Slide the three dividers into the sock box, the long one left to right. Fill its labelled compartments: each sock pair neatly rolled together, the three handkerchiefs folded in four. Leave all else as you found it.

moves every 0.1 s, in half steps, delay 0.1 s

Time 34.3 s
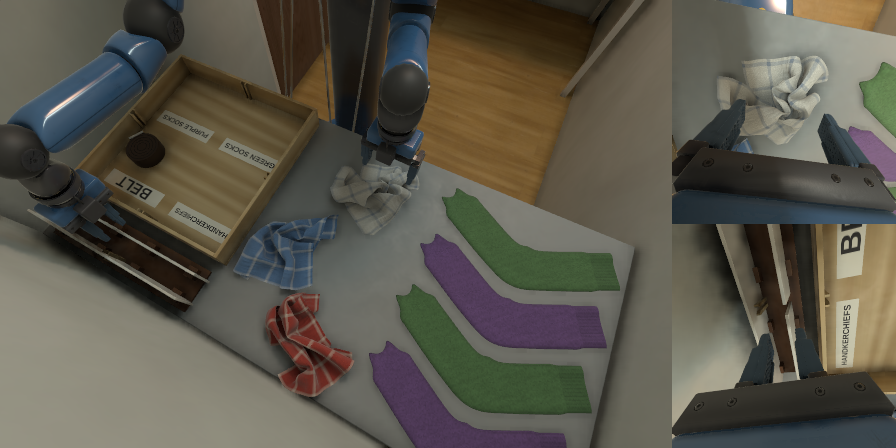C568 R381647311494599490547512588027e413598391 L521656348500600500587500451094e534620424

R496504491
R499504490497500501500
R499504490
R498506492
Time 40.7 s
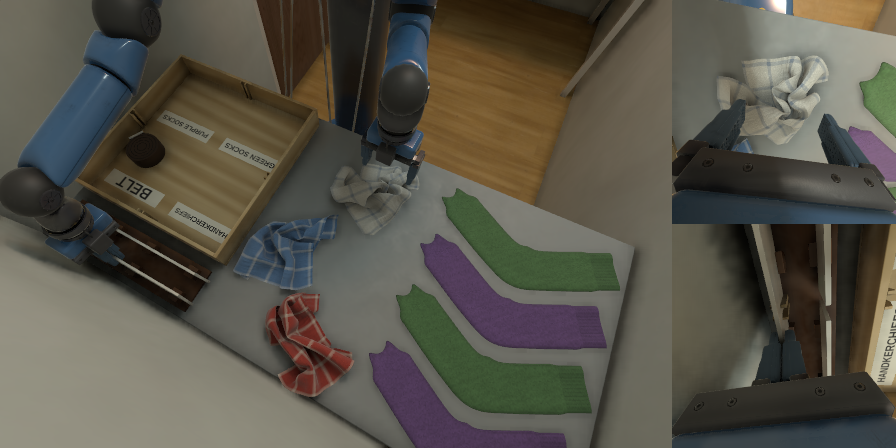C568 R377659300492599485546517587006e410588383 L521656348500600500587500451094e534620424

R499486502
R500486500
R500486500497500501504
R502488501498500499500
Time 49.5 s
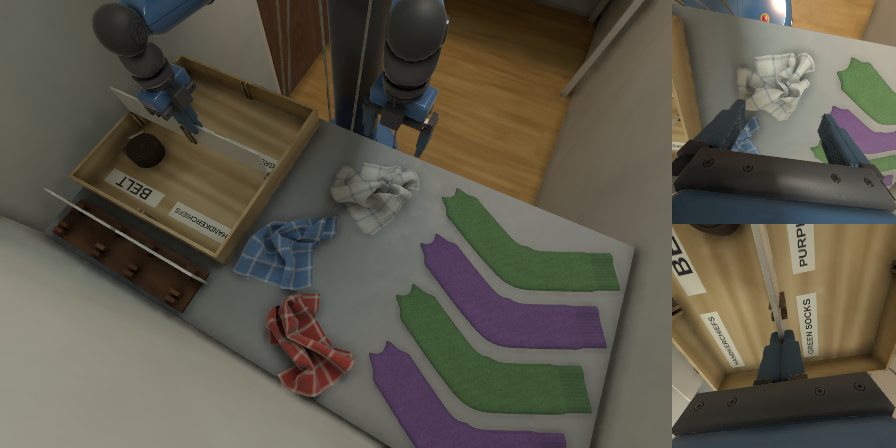C568 R415646370509600495547500588004e435597448 L521629348500600500587500451094e534593424

R500506500
R500506500
R500506500
R500506500
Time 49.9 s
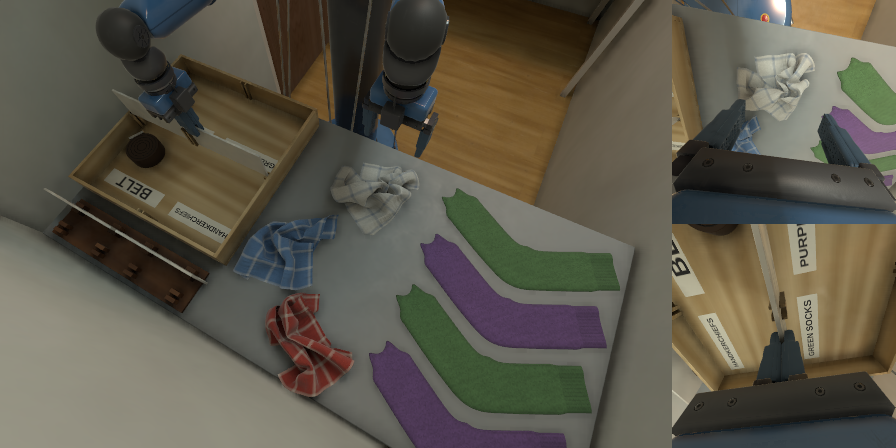C568 R415647370509600495547500588004e435597448 L521629348500600500587500451094e534593424

R500506500
hold
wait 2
R500500500
R500506500
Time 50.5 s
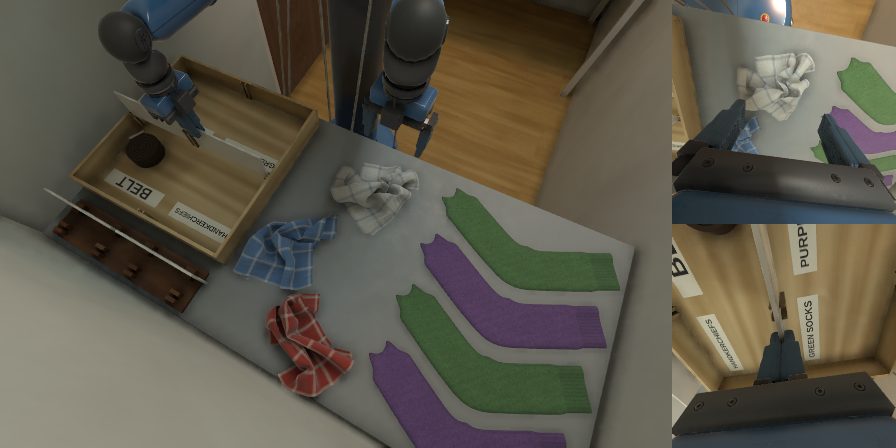C568 R415648370509600495547500588004e435597448 L521629348500600500587500451094e534593424

R500510500
R500510500
R500510500
R500510500
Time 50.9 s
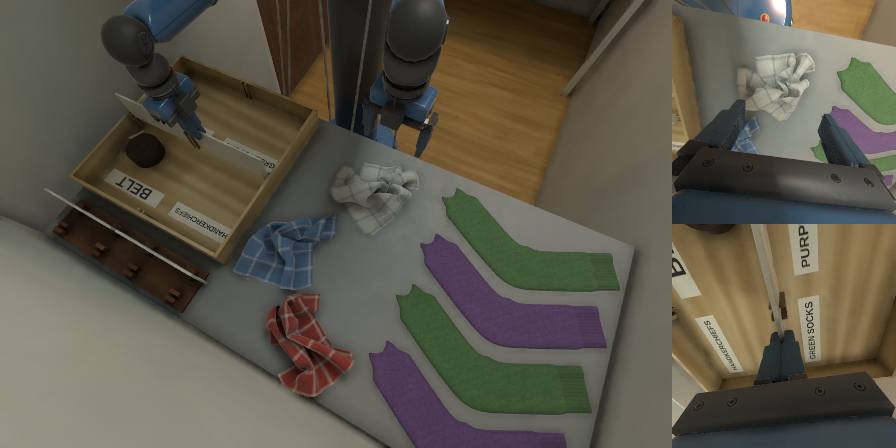C568 R415650370509600495547500588004e435597449 L521629348500600500587500451094e534593424

R500510500
R502510501
R502510501
R500510500
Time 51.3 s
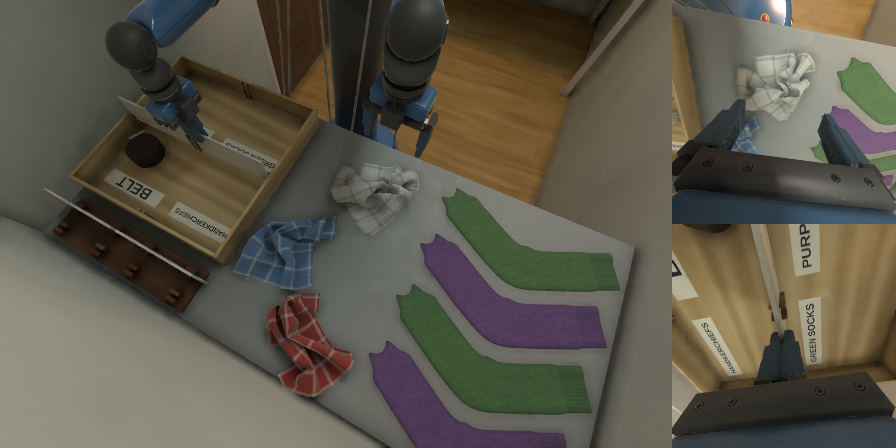C568 R415653370509600495547500588004e435597449 L521629348500600500587500451094e534593424

R500510500
R500510500
R500510500
R500510500
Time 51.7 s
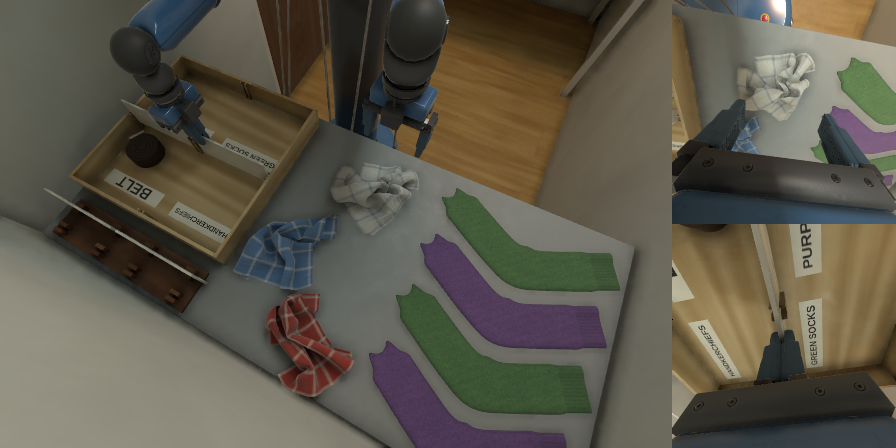C568 R415656370509600495547500588004e435597449 L521629348500600500587500451094e534593424

R500508500
R500508500
R500510500
R500508500
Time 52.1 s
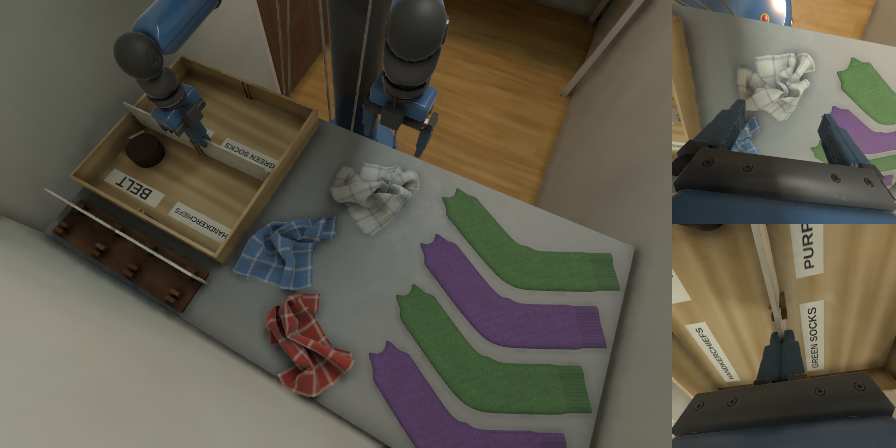C568 R415658370509600495547500588004e435597449 L521629348500600500587500451094e534593424

R500506500
R500506500
R500506500
R500504500
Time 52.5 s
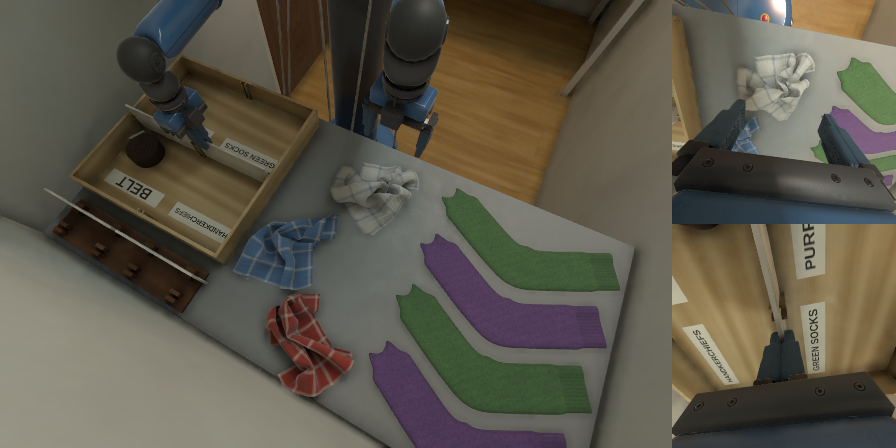C568 R415660370509600495547500588004e435597449 L521629348500600500587500451094e534593424

R500504500
R500504500
R502506501
R500500500
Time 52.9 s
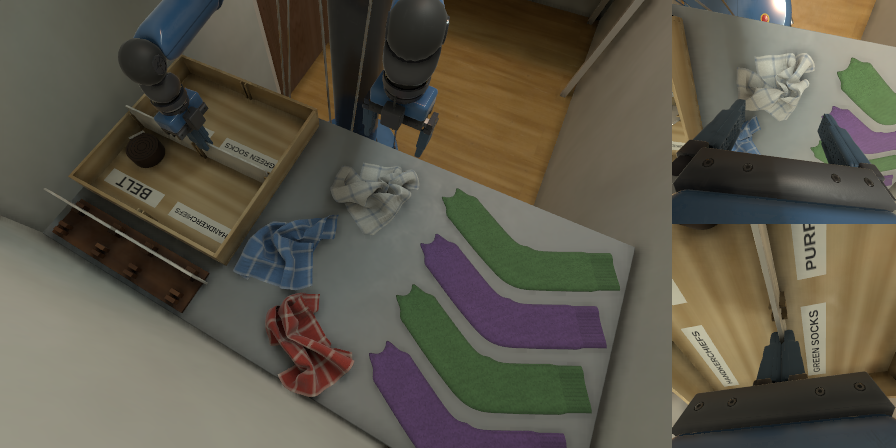C568 R415660370508600495547500588004e435597448 L521629348500600500587500451094e534593424

hold
hold
hold
hold
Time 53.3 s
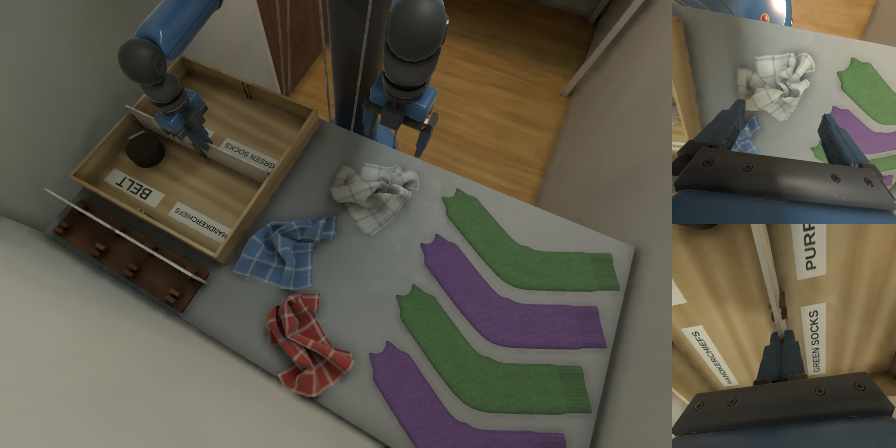C568 R415660370508600495547500588004e435597448 L521629348500600500587500451094e534593424

hold
R500500500500500500522
R502500501
hold
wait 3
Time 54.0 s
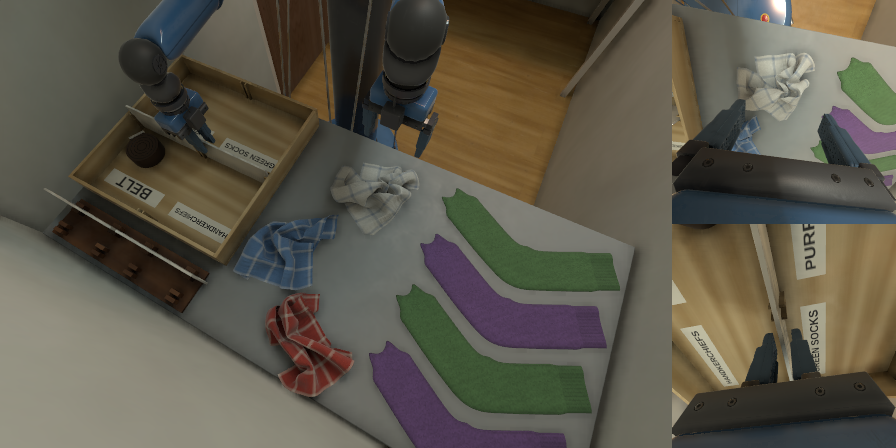C568 R415660370508600495547500588026e435597449 L521629348500600500587500451094e534593424

hold
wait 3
R498500499
hold
hold
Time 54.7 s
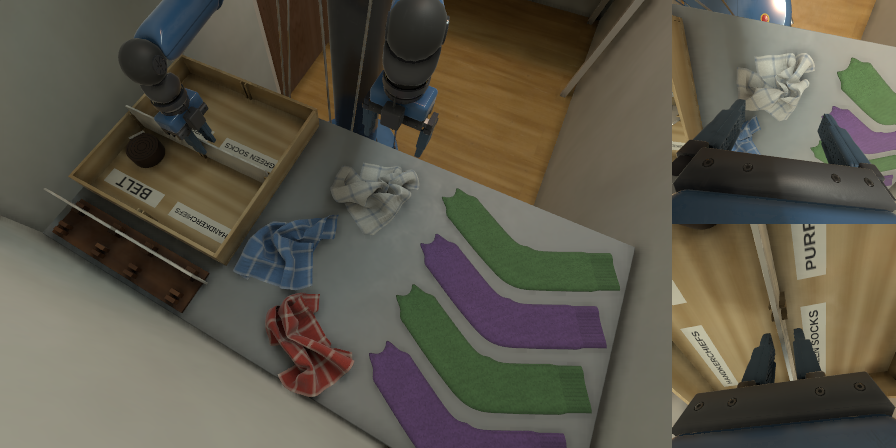C568 R415660370508600495547500588026e435597448 L521629348500600500587500451094e534593424

R499478502
R500458500
R500452500
R500456500
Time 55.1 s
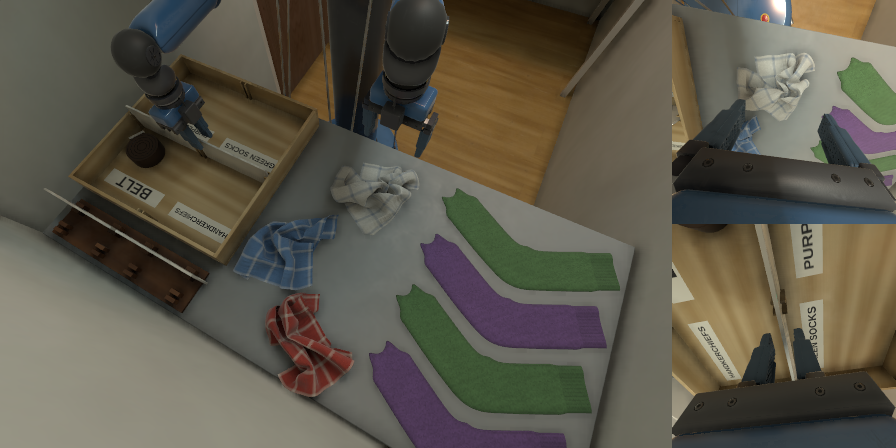C568 R414653370508600495547501588026e435597449 L521629348500600500587500451094e534593424

R499462497
R499468495
R497472489502500501500
R494476478502500504500
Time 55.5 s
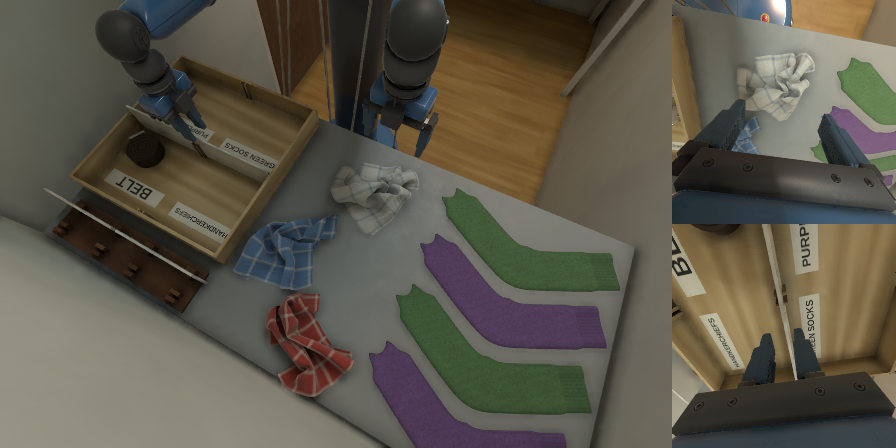C568 R414646369508600495547500588026e435597447 L521629348500600500587500451094e534593424

R490478462502500504500
R486480448502500504500
R484480435502500504500
R483482425504500505500
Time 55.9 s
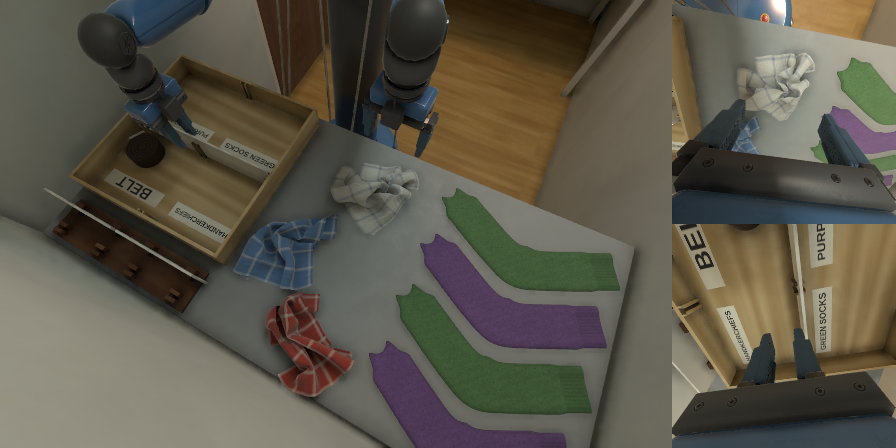C568 R411641358505600497547500588026e431596435 L521629348500600500587500451094e534593424

R481484422
R481486422502502504500
R483490425501502505500
R485492431501500505500
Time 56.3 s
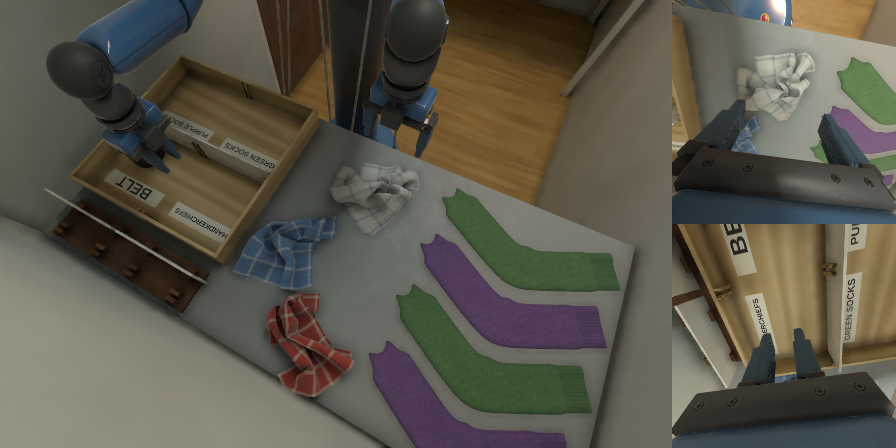C568 R407639341502600500548499588026e427591417 L521629348500600500587500451094e534593424

R484494435
R485496438
R485496438
R486496441
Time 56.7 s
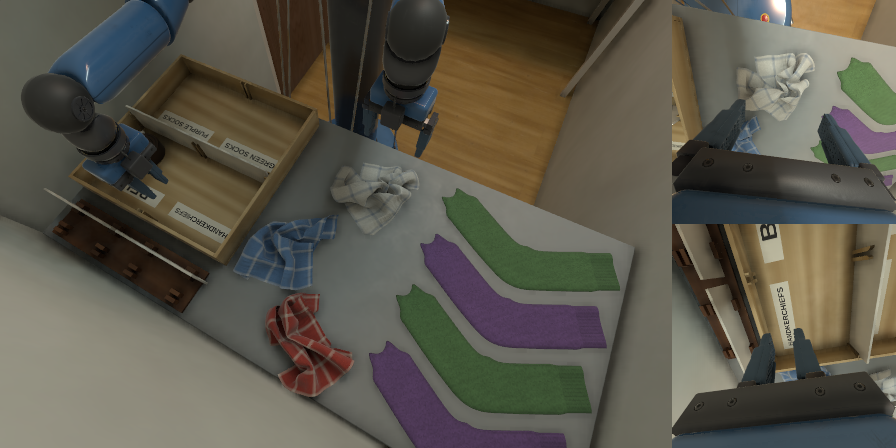C568 R404638327500600501547499588026e424583404 L521629348500600500587500451094e534593424

R486496441
R486498441
R485498443
R486496444
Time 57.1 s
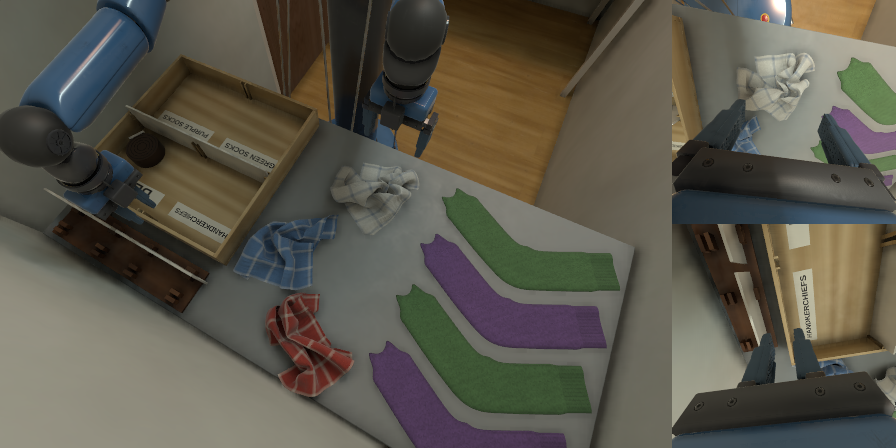C568 R401638314500600501547499588026e420573390 L521629348500600500587500451094e534593424

R486496444
R486498448
R491498467
hold
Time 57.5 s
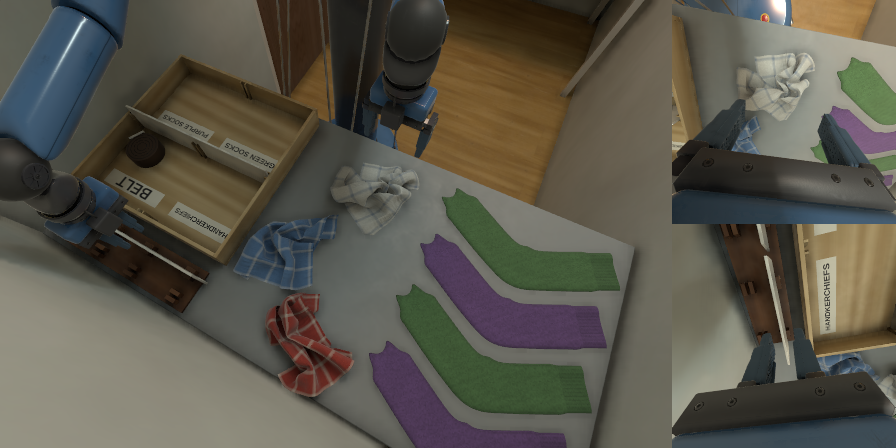C568 R398637303500600501547499588026e417558378 L521630348500600500587500451094e534593424

R500500500
hold
hold
hold
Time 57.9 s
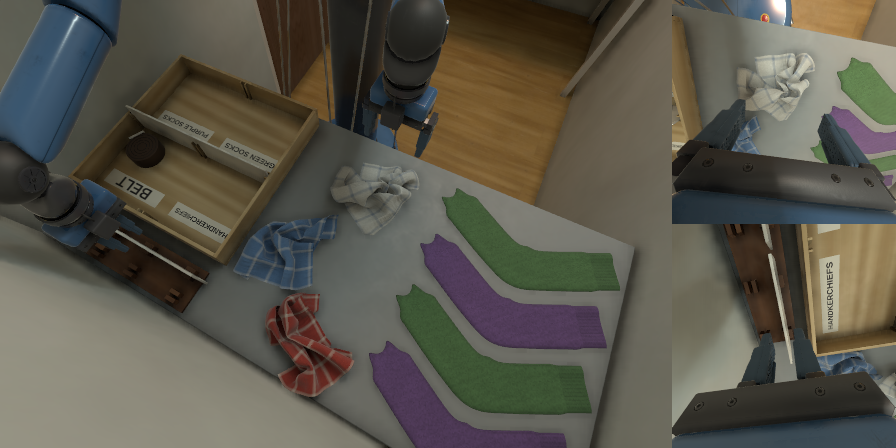C568 R398637303500600500547500588026e417558378 L521629348500600500587500451094e534593424

hold
hold
R500500500 L500500500
R500502500
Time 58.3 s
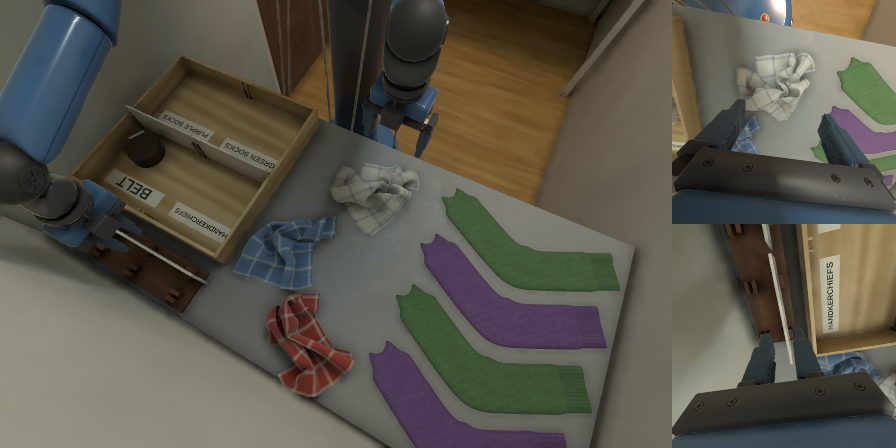C568 R398637303500600500547500588026e417558378 L521630348500600500587500451094e534593424

L500502500
R500502500
R500502500e501510503 L500502500
R500502500e501512503 L500504500
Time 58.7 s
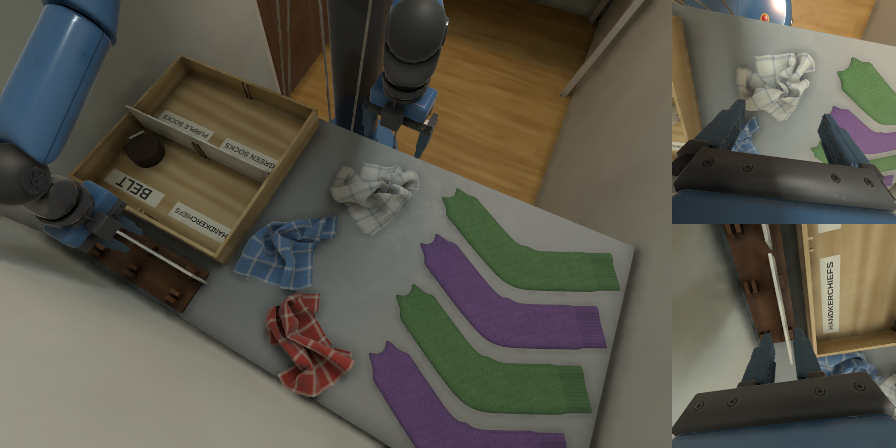C568 R398638303500600500547500588026e417558378 L521630348500600500587500451094e534594424

R502504501e501508503 L500504500
R500504500e500502500 L500504500
R499504502e500506500 L501504503
R499504502e499506502 L501504503
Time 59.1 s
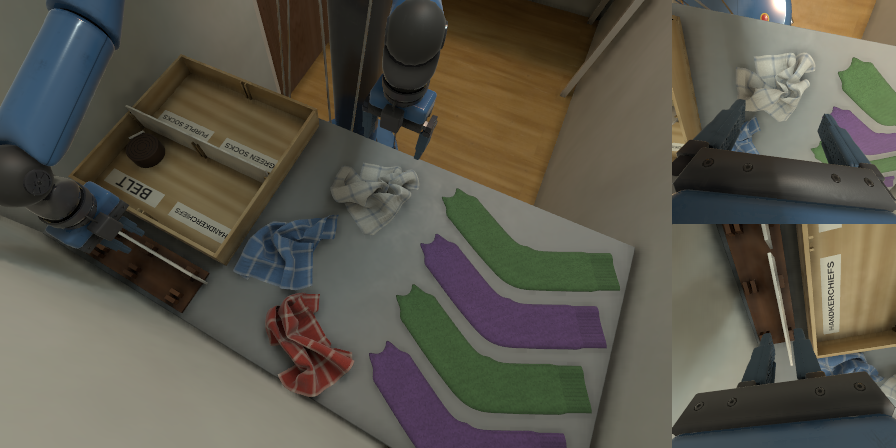C568 R398639303500600500547500588026e417559378 L521631348500600500587500451094e534595424

R502506501e500506500 L500504500
R500506500e500506500 L500506500
R500506500e500508500 L500506500
R500506500e500506500 L500506500
